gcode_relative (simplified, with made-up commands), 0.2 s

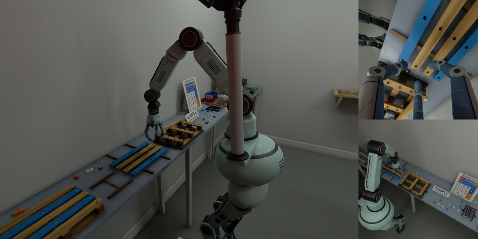R 410 132 899, -1 -1 -100, 100 2 -1, 51, tips 0 -34 146, 29 16 146, -29 17 146. Base. Camera -295 964 1433, 51 -78 -37, -84 -54 -2

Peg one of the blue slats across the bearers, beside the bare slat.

G91 G1 X-15.1 Y42.0 Z-14.0 A0.0 B0.0 C0.0 S51.2
